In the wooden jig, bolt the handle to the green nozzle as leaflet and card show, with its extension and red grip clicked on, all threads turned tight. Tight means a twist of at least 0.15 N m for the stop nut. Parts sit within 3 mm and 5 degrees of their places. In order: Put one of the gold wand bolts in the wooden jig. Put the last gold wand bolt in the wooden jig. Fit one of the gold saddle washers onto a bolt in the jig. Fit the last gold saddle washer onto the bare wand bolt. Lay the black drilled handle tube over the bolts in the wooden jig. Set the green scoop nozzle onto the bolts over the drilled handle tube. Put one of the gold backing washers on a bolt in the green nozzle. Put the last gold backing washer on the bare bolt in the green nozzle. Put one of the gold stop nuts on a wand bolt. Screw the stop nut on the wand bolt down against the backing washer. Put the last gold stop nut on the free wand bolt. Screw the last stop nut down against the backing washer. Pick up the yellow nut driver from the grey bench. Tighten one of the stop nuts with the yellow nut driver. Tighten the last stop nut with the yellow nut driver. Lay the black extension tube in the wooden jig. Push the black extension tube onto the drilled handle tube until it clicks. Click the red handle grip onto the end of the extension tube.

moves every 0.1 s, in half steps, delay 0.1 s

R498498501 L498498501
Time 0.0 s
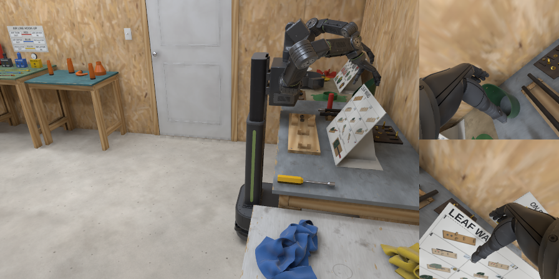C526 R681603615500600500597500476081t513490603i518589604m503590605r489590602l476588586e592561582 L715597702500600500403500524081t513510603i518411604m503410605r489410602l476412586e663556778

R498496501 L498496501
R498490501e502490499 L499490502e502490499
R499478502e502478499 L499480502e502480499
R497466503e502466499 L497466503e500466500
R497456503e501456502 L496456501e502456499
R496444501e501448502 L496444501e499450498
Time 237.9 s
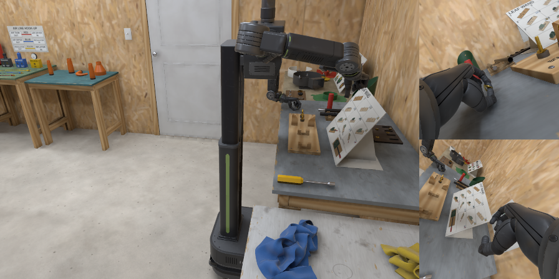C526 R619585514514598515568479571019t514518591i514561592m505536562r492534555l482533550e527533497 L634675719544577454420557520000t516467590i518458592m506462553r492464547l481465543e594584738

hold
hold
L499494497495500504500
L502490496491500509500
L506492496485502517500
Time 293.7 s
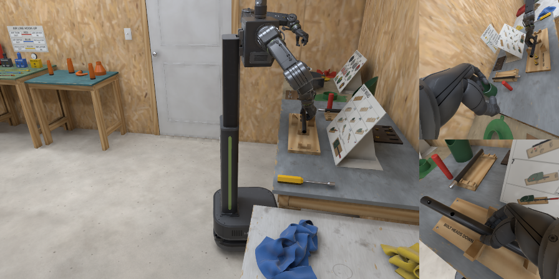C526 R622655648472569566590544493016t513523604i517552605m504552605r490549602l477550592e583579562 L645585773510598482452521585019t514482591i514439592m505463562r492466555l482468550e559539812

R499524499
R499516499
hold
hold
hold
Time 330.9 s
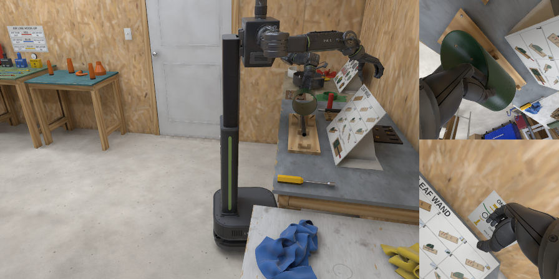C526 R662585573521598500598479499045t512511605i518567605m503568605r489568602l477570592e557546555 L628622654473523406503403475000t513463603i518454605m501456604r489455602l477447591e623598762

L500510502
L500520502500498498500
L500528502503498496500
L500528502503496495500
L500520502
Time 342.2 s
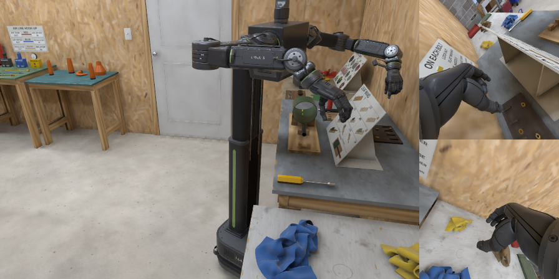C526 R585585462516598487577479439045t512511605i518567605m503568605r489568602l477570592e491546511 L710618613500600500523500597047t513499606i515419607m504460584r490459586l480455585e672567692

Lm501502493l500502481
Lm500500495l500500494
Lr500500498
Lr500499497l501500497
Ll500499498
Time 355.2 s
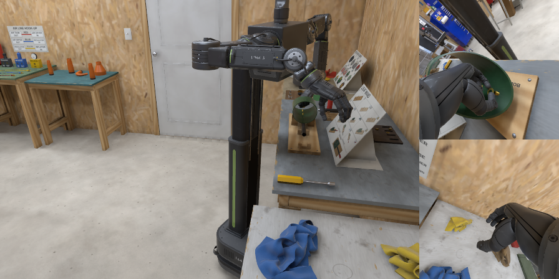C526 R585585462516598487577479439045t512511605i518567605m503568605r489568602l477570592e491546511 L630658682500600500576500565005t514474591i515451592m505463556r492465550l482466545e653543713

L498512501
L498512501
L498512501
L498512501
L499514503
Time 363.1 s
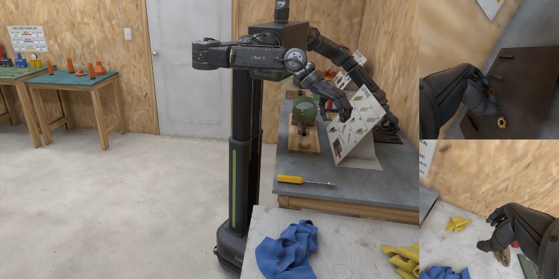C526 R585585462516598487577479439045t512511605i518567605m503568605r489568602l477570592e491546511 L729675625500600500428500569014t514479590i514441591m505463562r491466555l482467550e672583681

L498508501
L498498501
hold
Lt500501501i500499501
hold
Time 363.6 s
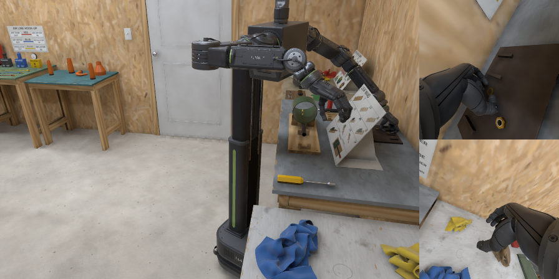C526 R585585462516598487577479439045t512511605i518567605m503568605r489568602l477570592e491546511 L729676625500600500428500570014t514479590i514442591m505463562r491466555l482467550e672583680

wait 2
Lt500499500
L499500503t500495500i500505501
Li500505500
L497502504t501496500
Li501505500
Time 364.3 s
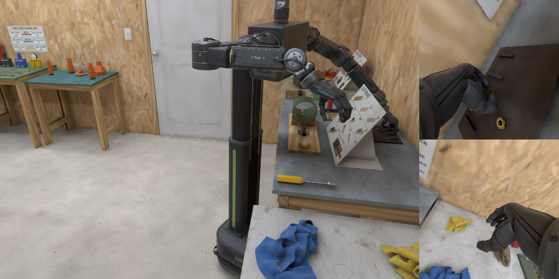C526 R585585462516598487577479439045t512511605i518567605m503568605r489568602l477570592e491546511 L729676625500600500428500570010t514477591i514444592m505463562r491466555l482467550e673583680

Li501505500
Lt500498500
Lt500498500i500505500
Lt500497500i500504500
Lt500501500i500501500
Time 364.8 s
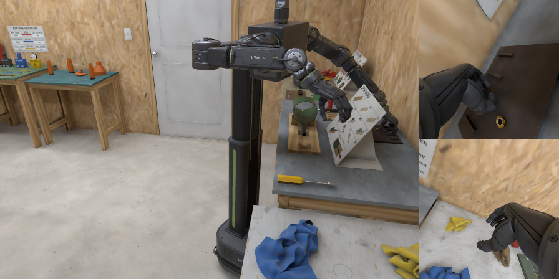C526 R585585462516598487577479439045t512511605i518567605m503568605r489568602l477570592e491546511 L729676625500600500428500569005t514474591i515450591m505463562r491466555l482467550e672583680

L498502501t501497498i501503498m500500499r500500499l501500499
Lm500500497r500500497l501500498
Lt501495498i501504498
Lm500500497l501500498
Lm500500497r500500498l500500498
Lr500500498
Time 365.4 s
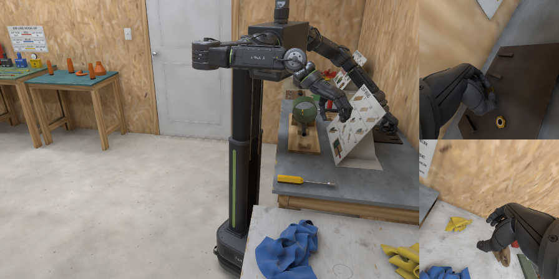C526 R585585462516598487577479439045t512511605i518567605m503568605r489568602l477570592e491546511 L729676625500600500428500569005t515474590i516451591m505463559r492466553l483467548e672583680

hold
Lm500500497r500500498l501499498
hold
L498498501
L498492501t500496499m500499500r500499499l500499499
L500486500i500504499
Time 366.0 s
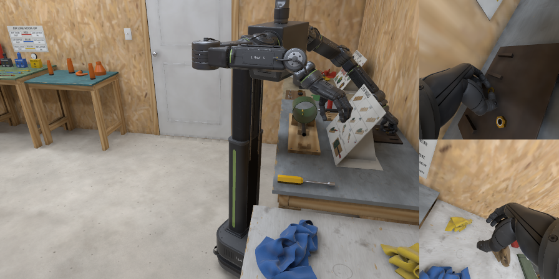C526 R585585462516598487577479439045t512511605i518567605m503568605r489568602l477570592e491546511 L729676625500600500428500570005t515474590i516451591m505463554r492467550l483466545e672583680

L500486500t500497499i500503499
Lm500500501r500499500l500500501
Lt500497499i501503499
Lm500501502r500500501
Li500503499l500501501
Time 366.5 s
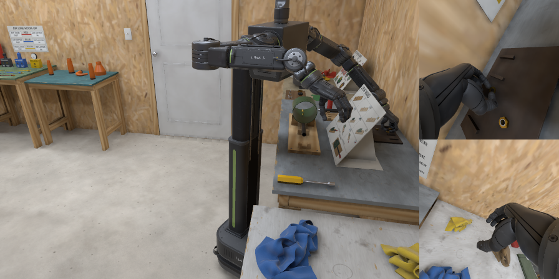C526 R585585462516598487577479439045t512511605i518567605m503568605r489568602l477570592e491546511 L729675625500600500428500569004t515474591i516451592m505463556r492465549l482466545e672582681

hold
L496502502
L496504502
L496508502
L498510501
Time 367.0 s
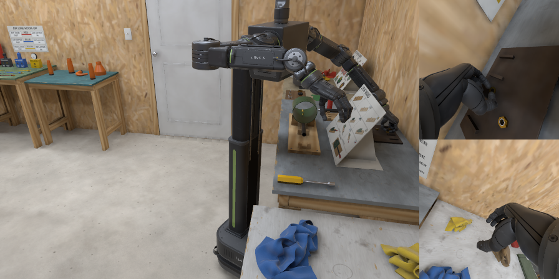C526 R585585462516598487577479439045t512511605i518567605m503568605r489568602l477570592e491546511 L729675625500600500428500569004t515474591i515451592m505463557r492466550l482466546e672583681

L498508501
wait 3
Lt500499499i500501499
Lt500501500i500499500
hold
Lt500502500i500498500
Lt500503500i500497500
Lt500505501i499495501
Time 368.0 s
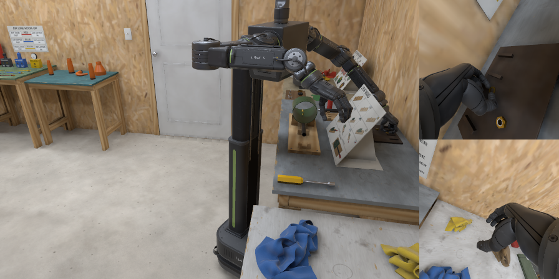C526 R585585462516598487577479439045t512511605i518567605m503568605r489568602l477570592e491546511 L729676625500600500428500570005t515475590i515451591m505463557r492466550l482466546e672583680

Lt499509501i498489500m500500502r500500502l500500501
L498500501t499508501i498489500m500500504r500501502l500500502
Lt499507500i499490500m500500504r500501503l500500502
Lm500500503
Lt500499500i500501500m500500502r500500503l501501503
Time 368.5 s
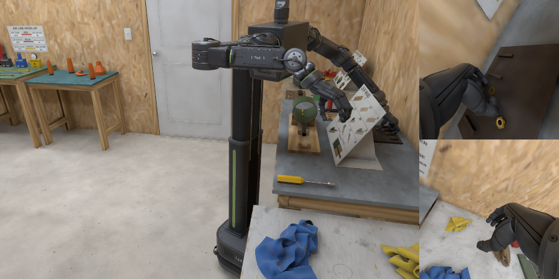C526 R585585462516598487577479439045t512511605i518567605m503568605r489568602l477570592e491546511 L729676625500600500428500570020t514484590i514438591m505464561r492467553l482467548e672583680

Lt500495500i500504500m500500499r500499501l501500501
Lm500500498r500499499l501500499
Li500503500m500500497r500500497
Li500502500m500500497l500500498
Lr500500498l500500498
L499498503t500499500i500502500m500500498
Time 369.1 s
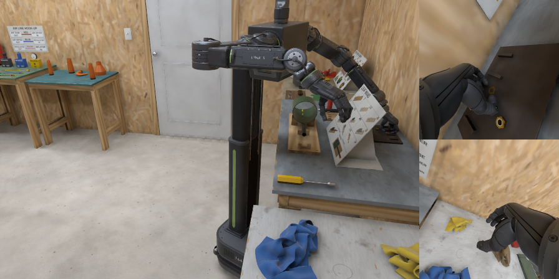C526 R585585462516598487577479439045t512511605i518567605m503568605r489568602l477570592e491546511 L729676625500600500428500570014t513480590i514442591m505464558r492466552l482467547e672584680

L499488503t500498500l500499499
L499478503t501498500r499499499
L498478501t501501500i500498501m500500505r500500502l500500502
Lt500502500
Lt500502500r500500502
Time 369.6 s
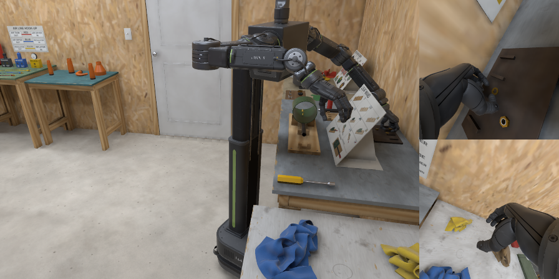C526 R585585462516598487577479439045t512511605i518567605m503568605r489568602l477570592e491546511 L729674625500600500428500570013t514479590i514443591m505464559r492466552l482466547e672582682

Lr500500502l500500501
Lm500500501l500500501
L496500500500498500500r500500502l500500501
L493504499500490500500l500500501
L493506499500484500500
L495508498500482500500
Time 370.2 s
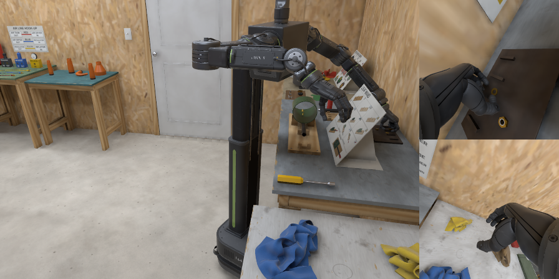C526 R585585462516598487577479439045t512511605i518567605m503568605r489568602l477570592e491546511 L729674625500600500426500567015t514480590i514442592m505464563r492466555l482466549e672582682

L495508498500486500500
L495510498
L497512499
L500512500
L498510501
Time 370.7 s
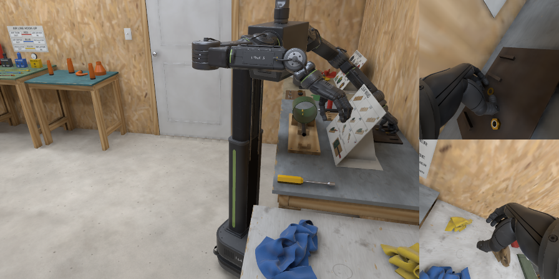C526 R585585462516598487577479439045t512511605i518567605m503568605r489568602l477570592e491546511 L728676624500600500421500561015t514480590i514442592m505464563r492466555l482466549e670586682

L498498501
Li499499501
Li499499501
L499498503
Li500498500
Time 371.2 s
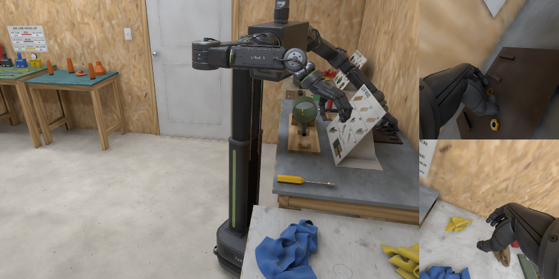C526 R585585462516598487577479439045t512511605i518567605m503568605r489568602l477570592e491546511 L728676624500600500421500562015t514480590i514442592m505464563r492466555l482466549e670586682

hold
Lt500497500i500503500l501501501
Lt500495500i500505500
hold
Li501505500
Li501505500
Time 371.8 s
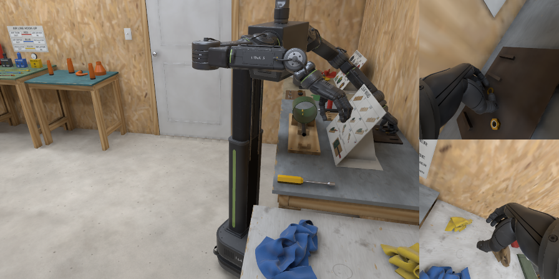C526 R585585462516598487577479439045t512511605i518567605m503568605r489568602l477570592e491546511 L728676624500600500421500562009t514476590i514445592m505464563r492466555l482467550e670586682

Lt500499500i500505500
Lt500498500i500505500
Lt500497500i500505500
Li501505500
Lt500499499i500502499
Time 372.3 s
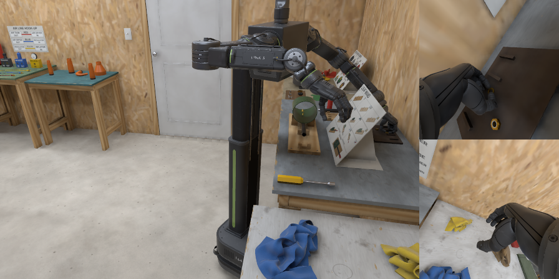C526 R585585462516598487577479439045t512511605i518567605m503568605r489568602l477570592e491546511 L728676624500600500421500562004t514474591i515451592m505464563r492466555l483467550e670586682

L498502501t501497498i501504497m500500498r500500498l500500498
Lm500500497
Lt501494498i501505498r500500497
Lm500500497l500500498
L498502501m500500497r500500498
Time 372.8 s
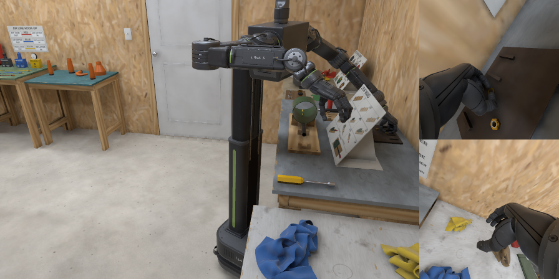C526 R585585462516598487577479439045t512511605i518567605m503568605r489568602l477570592e491546511 L728676624500600500421500562004t515474591i515451592m505464560r492466553l482467548e670586682

Lr500500498l501500498
L499502503m500500497r500500498l501499498
hold
Lm500500498r500499498l500499498
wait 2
L499492503
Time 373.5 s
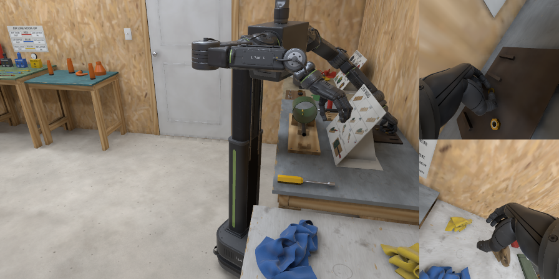C526 R585585461516598487577479439045t512511605i518567605m503568605r489568602l477570592e491546511 L728676624500600500421500562004t515474591i515452592m505464555r492465549l482466544e670586682

L498486501t500495498m500499500r499499499
Lr499499500
L498492501t500496498
Ll500500501
Lm500500501
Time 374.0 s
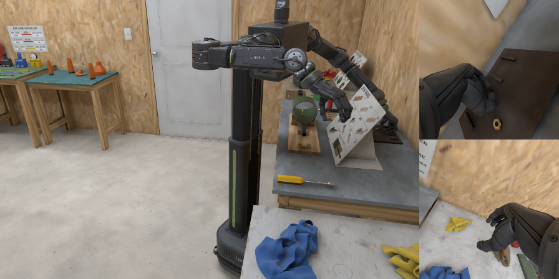C526 R585585462516598487577479439045t512511605i518567605m503568605r489568602l477570592e491546511 L728674624500600500421500562005t514474591i515451592m505463555r491465549l482466544e670585683

Lr500500501
hold
L498490501
L497476504
L499462512500506500500
L500452527502520504500
L501448544503532505500
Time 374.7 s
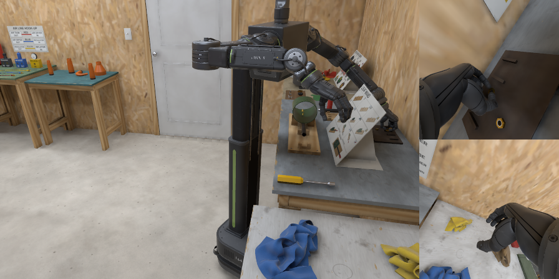C526 R585585462516598487577479439045t512511605i518567605m503568605r489568602l477570592e491546511 L728671625500600500422500562005t514474591i515452592m505463556r491465550l482466545e670583684

L504444558504538507500i500504498
L506444566504542507500
L505442569501544506500i501504498
L503438570501546506500
L500432572499546507500
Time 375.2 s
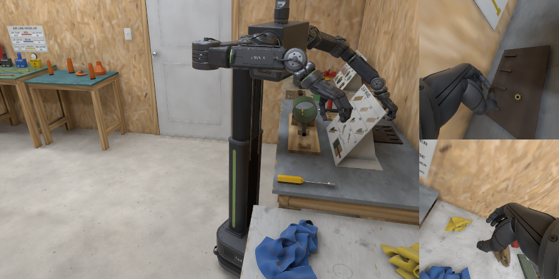C526 R585585462516598487577479439045t512511605i518567605m503568605r489568602l477570592e491546511 L729660636496600504441494580005t514474591i515452592m505463556r491465550l482466545e671572691

L494428570499544507500
L487422569498544505500
L476418561498542505500
L467414552498540505500
L459412543498538505500
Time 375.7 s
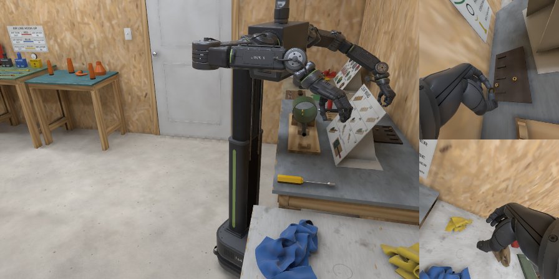C526 R585585462516598487577479439045t512511605i518567605m503568605r489568602l477570592e491546511 L728645651494600505470493595005t514474591i516452592m505463556r491465550l482466545e667564699

L451410533498536505500
L445412525498534505500
L441412516497530504500
L437414509496528502500
L435414503496526502500
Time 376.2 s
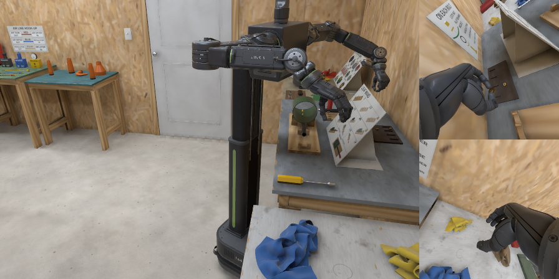C526 R585585462516598487577479439045t512511605i518567605m503568605r489568602l477570592e491546511 L718626657493600506495494600005t514474591i516452592m505463556r491465550l482466545e661552706

L435414499496524502500
L435414494496522500500
L434416488496520500500e456456524
L432418480495518498500e457462521
L433420473496516497500e457470521
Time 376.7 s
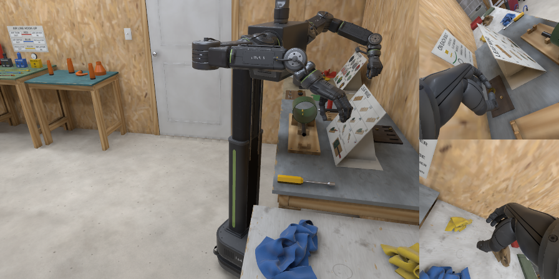C526 R585585462516598487577479439045t512511605i518567605m503568605r489568602l477570592e491546511 L705608657495600504512496599005t515474591i516452592m505463556r491465550l482466545e652540712

L433422468496514495500e456470519
L435426463495510494500e459470516
L437428462493508495500e460470513
L447442470494506496500
L467464483
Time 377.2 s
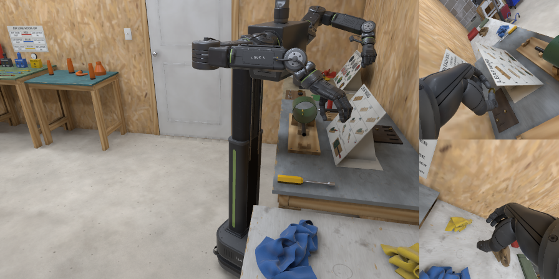C526 R585585462516598487577479439045t512511605i518567605m503568605r489568602l477570592e491546511 L691592650500600502521499598005t515474591i516452592m505463556r491465550l482466545e643533716

L486484494
Lt500497499m500500501
hold
Lr500501501l500500501
B499500500
